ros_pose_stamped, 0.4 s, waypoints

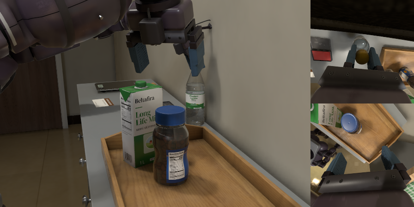R 664 -473 291, 22 25 -94, 77 -64 1, 94. L 898 -9 203, 34 -2 -94, -6 -100 0, 31. Camera 505 -1011 380, 23 93 -27, 97 -25 -2
right_pose: {position: {x: 0.6645, y: -0.4726, z: 0.2912}, orientation: {x: -0.893, y: -0.417, z: -0.156, w: 0.069}}
right_gripper: {position: 0.0935}
left_pose: {position: {x: 0.8981, y: -0.0093, z: 0.2033}, orientation: {x: 0.984, y: -0.028, z: 0.173, w: 0.006}}
left_gripper: {position: 0.0309}

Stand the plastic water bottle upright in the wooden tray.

right_pose: {position: {x: 0.6646, y: -0.4727, z: 0.2911}, orientation: {x: -0.893, y: -0.417, z: -0.156, w: 0.069}}
left_pose: {position: {x: 0.8983, y: -0.0099, z: 0.2052}, orientation: {x: 0.985, y: -0.027, z: 0.173, w: 0.006}}
left_gripper: {position: 0.0000}
